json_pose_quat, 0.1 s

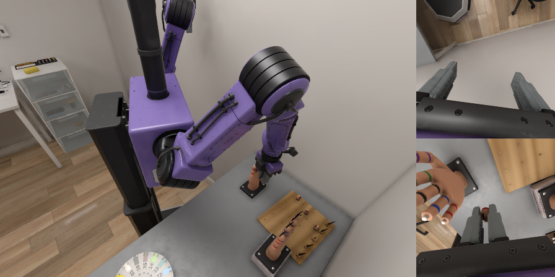R 394 -179 193, 0 0 -100, 11 -99 0, 14. L 249 500 598, 0 0 -100, 0 100 0, 94. Base. Camera 45 -566 816, 22 72 -66, 96 -28 1
{"right": {"position": [0.394, -0.179, 0.193], "rotation": [0.001, 0.998, 0.055, 0.002], "gripper": 0.014}, "left": {"position": [0.249, 0.500, 0.598], "rotation": [0.000, 0.000, -1.000, 0.000], "gripper": 0.094}, "base": [0.000, 0.000, 0.000]}

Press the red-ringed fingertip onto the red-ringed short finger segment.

{"right": {"position": [0.389, -0.128, 0.245], "rotation": [0.001, 0.987, 0.159, -0.002], "gripper": 0.000}, "left": {"position": [0.250, 0.500, 0.598]}}
